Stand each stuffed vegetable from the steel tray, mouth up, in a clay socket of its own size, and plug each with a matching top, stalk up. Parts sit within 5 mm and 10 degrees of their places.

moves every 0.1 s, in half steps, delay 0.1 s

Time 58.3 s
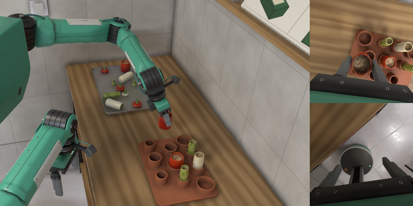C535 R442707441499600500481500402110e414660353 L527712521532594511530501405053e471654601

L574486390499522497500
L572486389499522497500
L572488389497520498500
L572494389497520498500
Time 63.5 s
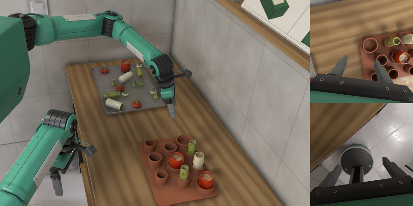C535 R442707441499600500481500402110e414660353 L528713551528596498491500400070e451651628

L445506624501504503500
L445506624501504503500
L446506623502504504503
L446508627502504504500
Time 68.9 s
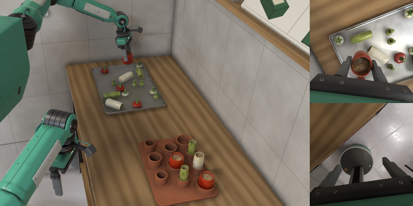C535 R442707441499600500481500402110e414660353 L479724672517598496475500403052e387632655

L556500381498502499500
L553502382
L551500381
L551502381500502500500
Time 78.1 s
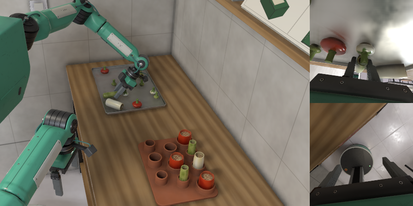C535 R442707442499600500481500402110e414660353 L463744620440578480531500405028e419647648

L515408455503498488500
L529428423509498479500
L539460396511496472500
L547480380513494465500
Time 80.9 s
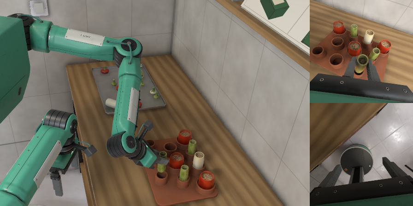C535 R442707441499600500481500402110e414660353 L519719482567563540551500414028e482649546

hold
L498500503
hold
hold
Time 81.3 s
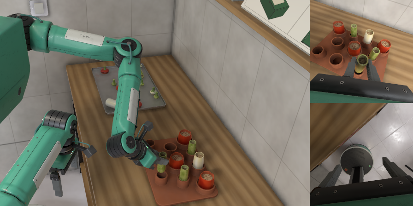C535 R442707441499600500481500402110e414660353 L519720481567563540551501414028e482650546

hold
L501512503
L503528502
L502532501
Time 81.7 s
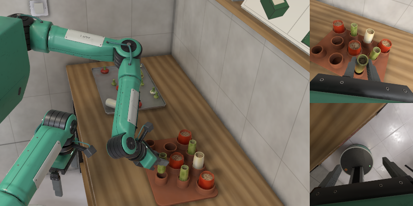C535 R442707441499600500481500402110e414660353 L520723481567563540551500414028e482651545

L499528502
L498526503
L498526503
L497526501
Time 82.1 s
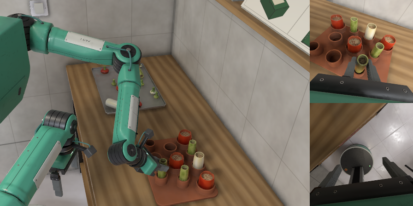C535 R442707441499600500481500402110e414660353 L520729482567563540551500414028e481655544

L497524501
L499514502
L498504503498500499517
hold
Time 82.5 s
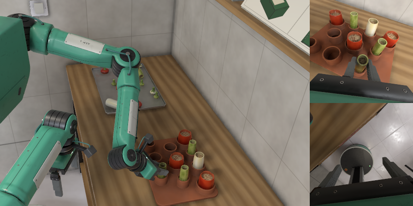C535 R442707441499600500481500402110e414660353 L520733481567563540552500414032e481658543

hold
L499498502
hold
hold
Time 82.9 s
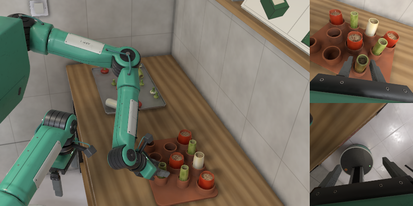C535 R442707441499600500481500402110e414660353 L520733481567563540551500414045e481658544

L499472502
L498444503
L492416516497504505500
L485402533492512512500
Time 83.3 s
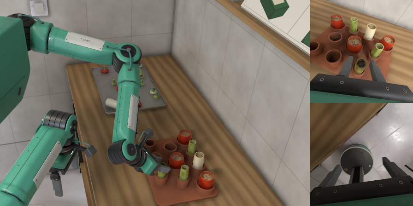C535 R442707441499600500481500402110e414660353 L519722482566564538550500414045e482651548

L474428566486522522500e506440623
L460466598478532534503e490452670
L450498613477536540500
L446520615479538544500
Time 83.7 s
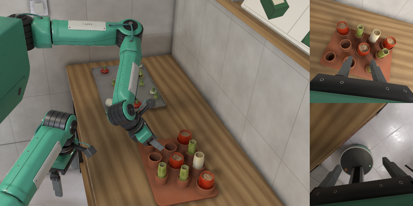C535 R442707441499600500481500402110e414661353 L512713501556581515530496405048e480641582

L445528614482538546500
L444528616484538547503
L441526617487538546500e412490639
L441524619490536548500
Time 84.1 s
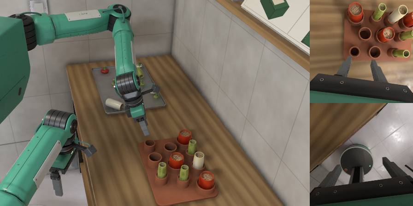C535 R442707441499600500481500402110e414660353 L500719526526596493504491400051e463640616

L441524619494534549500
L440524621496534550500
L440522626499536549500
L441520624502534549504
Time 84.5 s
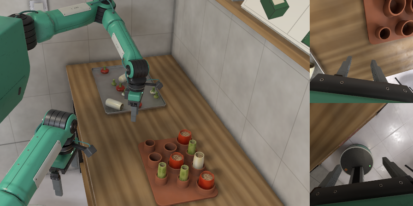C535 R442707442499600500481500402110e414660353 L488725552487599488482486403051e446641633

L441520624507534548500
L443520625510534547500e481504514
L443518628513532546500e491502506
L448514621517530544500e500504500
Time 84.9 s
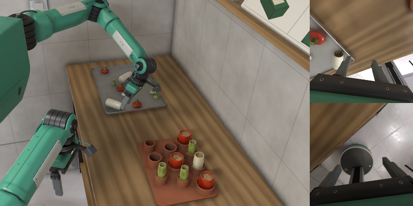C535 R442707442499600500481500402110e414660353 L476729580453588502463482409055e440641638

L456510600516524534500e500504500
L468508575512518525503
L481504540507510514500
L491500513504504505500
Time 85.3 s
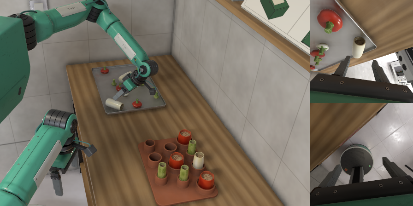C535 R442707442499600500481500402110e414660353 L469731596438577516455482413058e440642638

hold
L498498499
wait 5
L498498496
hold
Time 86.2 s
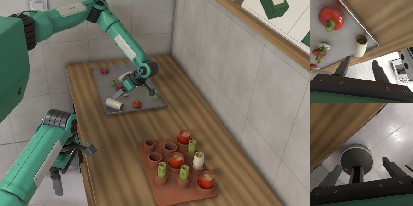C535 R442707442499600500481500402110e414660353 L469731596438577517455482413058e440642638

hold
hold
L498516503
L497534505
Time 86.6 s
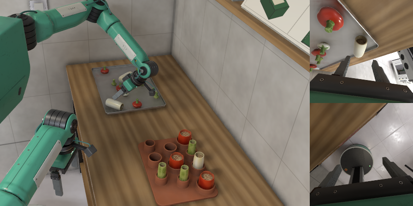C535 R442707442499600500481500402110e414660353 L469733596438577517455482413058e440643638

L496548502
L495552497500502500500
L494542494
L494528494501500498500
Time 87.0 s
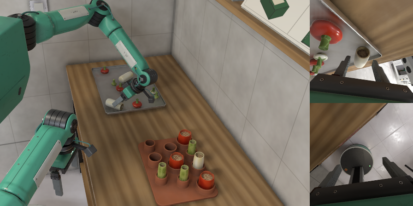C535 R442707442499600500481500402110e414660353 L468743596438576517454482413058e444647635

L497514498
hold
L498498499
L498498499500500500475
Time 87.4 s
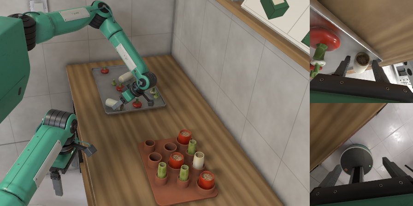C535 R442707442499600500481500402110e414660353 L468745596438577517454483413058e444648634

hold
hold
hold
hold
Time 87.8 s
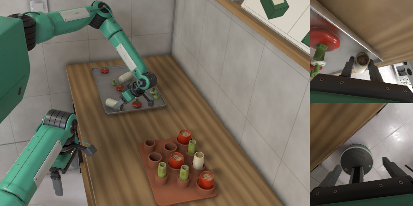C535 R442707442499600500481500402110e414660353 L468745596438576517454483413037e444648634

hold
L497470498500500500495
L500440493499498497500
L510414473495492490500
L520404447490486479500e475466520
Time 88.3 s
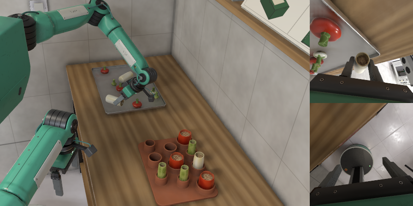C535 R442707442499600500481500402110e414660353 L469734593441579514456483412037e440644638

L536428409485478464500e485470512
L551460378481470452500
L560480367484464444500
L563486367487462439500
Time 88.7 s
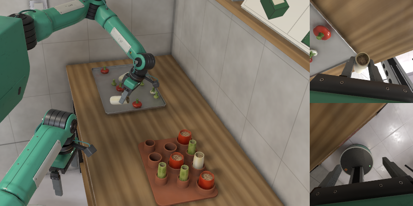C535 R442707441499600500481500402110e414660353 L480724570470595495469485406037e439640639

L563486369491462437500
L563486369495460437500e560496455
Re501504503 L562484371500458438500e582500432
L563482374507460438500
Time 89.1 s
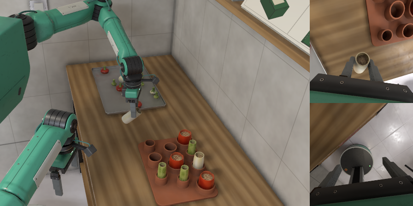C535 R442707442499600500481500402110e414661353 L494721542519598490493492401037e450639630

L562482376512458438500
L562478376514456438500
L559476381519456438500
L551480388522458445500e586530305
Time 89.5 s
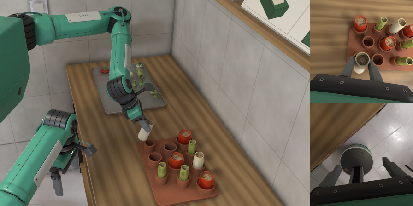C535 R442707441499600500481500402110e414661353 L508716516560579513523498403037e473645598

L533500416517470459500e552530343
L516520450512482474500e525522395
L505520482506492487500e512506441
L501506498501498496500
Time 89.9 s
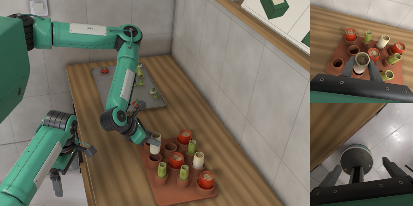C535 R442707441499600500481500402110e414661353 L513718503572563530539500408037e481649573

hold
hold
hold
hold
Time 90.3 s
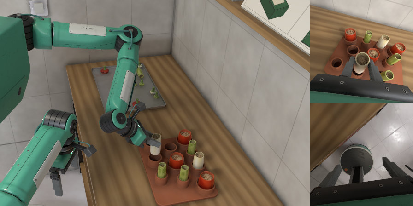C535 R442707441499600500481500402110e414661353 L513718504572563530539500408037e481649573

hold
L499500502
hold
L499498502
hold
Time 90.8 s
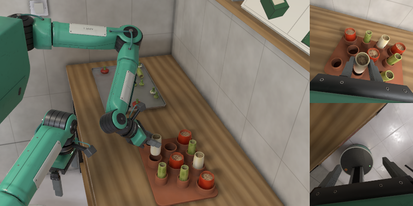C535 R442707441499600500481500402110e414661353 L514719504572563530539500408037e481649573

hold
L498514503
L498528503
L496532502
L497528501
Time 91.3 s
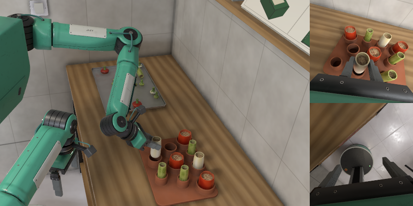C535 R442707441499600500481500402110e414661353 L514724504572563530539500408037e481652573

L497526501
L497526501
L497526501
L499524502
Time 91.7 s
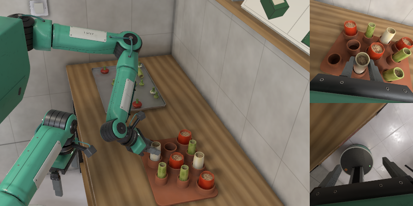C535 R442707441499600500481500402110e414661353 L514730504572563530539500408037e480656572

L499514502
L497504501500500500517
hold
hold
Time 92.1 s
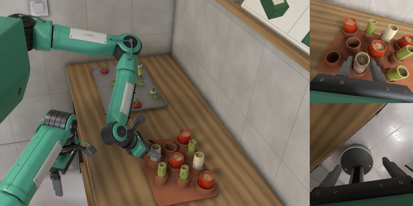C535 R442707441499600500481500402110e414661353 L514732504572563530539500408054e480657571

hold
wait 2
L499472502
L498442503e505462510
L495414516498498503500e503446528
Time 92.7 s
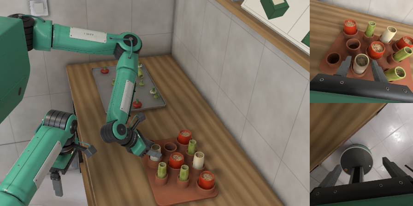C535 R442707441499600500481500402110e414661353 L514726504572563530539500408054e481653572

L490402537496496509500e496442554
L483424577492494516500e480450597
L474462610489490524500e464464622
L472492627487488527500
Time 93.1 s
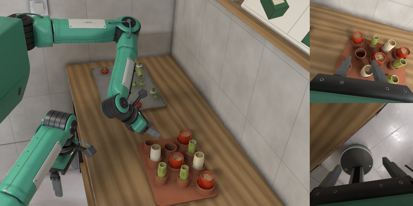C535 R442707441499600500481500402110e414661353 L510711519562573529543500410054e476643592

L470512631486488529500
L469522632483488530500
L469520628483488530500e410492623
L469520628484488528500e405488610
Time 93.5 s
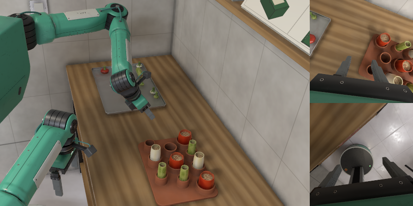C535 R442707441499600500481500402110e414661353 L504715547542587524551499414054e459641621

L468518627484488528500e397496600
L468518627483488527500e392498589
L470518623481488526500e398494572
L470518623481488526500
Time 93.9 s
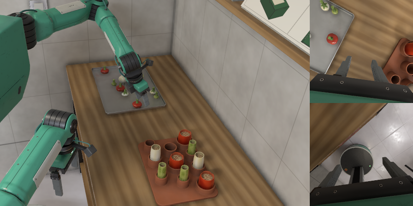C535 R442707442499600500481500402110e414661353 L498720575521597514558499419054e435640641

L470516623481488526503
L469516625481488526500
L469516625481490526500
L469514621480490523500
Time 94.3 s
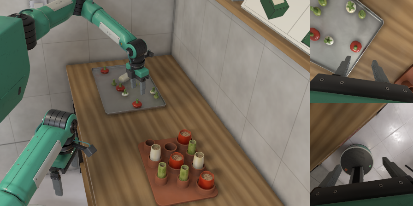C535 R442707442499600500481500402110e414661353 L491724603501600500565500424057e416640650

L470514619480488523500
L469514621480488523500
L470514623478490524500
L471512622479490522500
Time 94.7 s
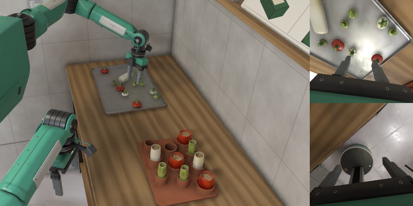C535 R442707442499600500481500402110e414661353 L485727630484597483571500430057e408639653

L474512621479488522500
L473512618477490521500
L474510614478490519500
L478508593483492515500e556516479
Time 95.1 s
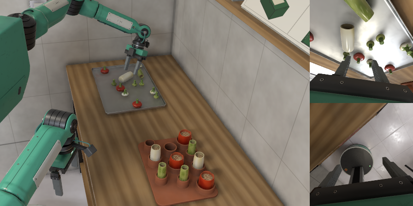C535 R442707442499600500481500402110e414661353 L480730656471589464577499436057e414642651

L484504566489494510500e554514480
L491498532497498505500
L496498507501500503500
hold
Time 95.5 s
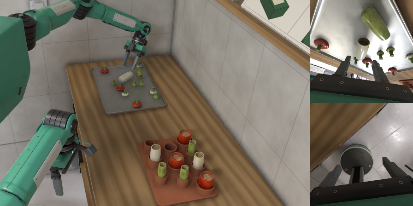C535 R442707442499600500481500402110e414661353 L478731665468585458579499438057e421643648

L497498498
hold
hold
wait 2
L497496498
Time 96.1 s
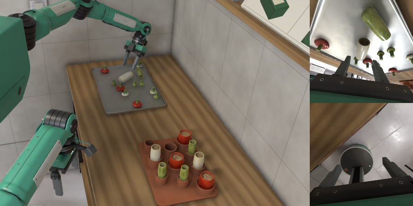C535 R442707442499600500481500402110e414661353 L477731665467585458579500438057e421644648

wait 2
L498518499
L499540497
L499554497
L498558499
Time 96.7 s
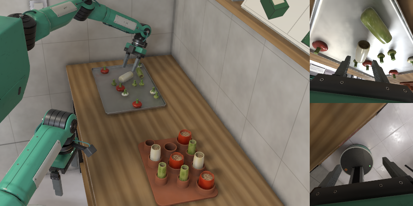C535 R442707442499600500481500402110e414661353 L478738665467585458579500438057e426647646

L498548499
L497530498
L497514498
hold
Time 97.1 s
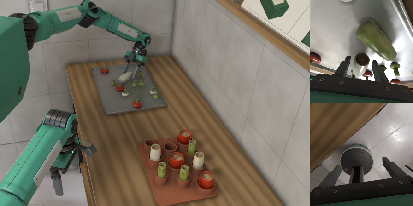C535 R442707442499600500481500402110e414661353 L478747665467585458579500438057e430652643

hold
L498498499500500500476
hold
hold
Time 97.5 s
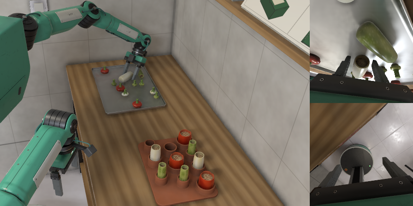C535 R442707442499600500481500402110e414661353 L478748665467585458579500438042e430652643

hold
hold
L497496498
L497496498500500500495
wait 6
L498494496
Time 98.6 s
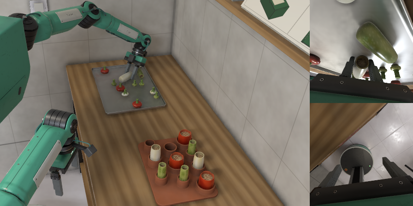C535 R442707442499600500481500402110e414661353 L478748665467585458579500438037e430652643

hold
hold
hold
L497470498
L498440496
